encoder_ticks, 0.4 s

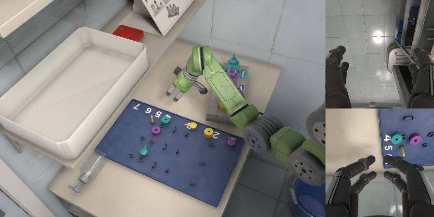R joints 23 2 56 61 152 113 34, 613 -376 986, 45 -1 -89, 2 100 0, 15, tips 18 -16 146, 18 15 146, -18 15 146, -18 -15 147. L joints 23 -18 88 40 56 -142 123, 468 359 963, 0 0 -100, 0 -100 0, 126, tips 18 74 147, 18 -74 147, -18 -74 147, -18 74 147. Torso joints 742. Base. Camera 189 321 1873, 37 -52 -77, -86 -51 -7
2307,2069,2680,2739,3779,3339,2432,15,18,-16,146,18,15,146,-18,15,146,-18,-15,147,2307,1846,3045,2505,2680,431,3445,126,18,74,147,18,-74,147,-18,-74,147,-18,74,147,742,0,0,2048

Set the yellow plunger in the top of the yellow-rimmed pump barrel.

2189,2113,2564,2731,3790,3165,2667,16,18,-16,147,18,16,146,-18,16,147,-18,-16,147,2307,1846,3046,2505,2680,430,3445,126,18,74,147,18,-74,147,-18,-74,147,-18,74,147,742,0,0,2048
